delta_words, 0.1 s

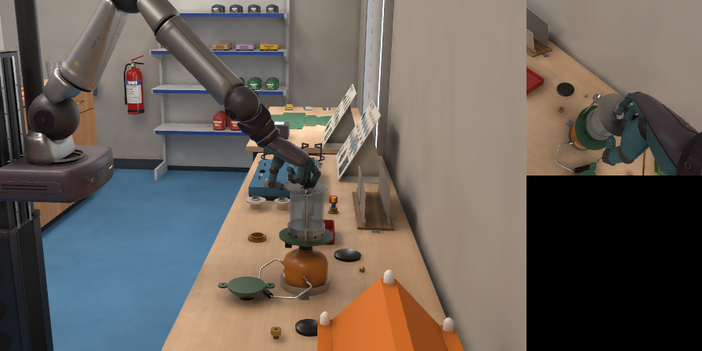R 71 395 1299, 2 100 4, 100 -1 -6, 28, tips 16 17 107, 16 77 108, 6 43 73, -10 41 61, -22 40 55. Base. Camera 632, 0 27 96, 100 0 0

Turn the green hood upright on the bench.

R up 11 open 1t500500500i500500500m500500501r500500502l501498503 B500500500
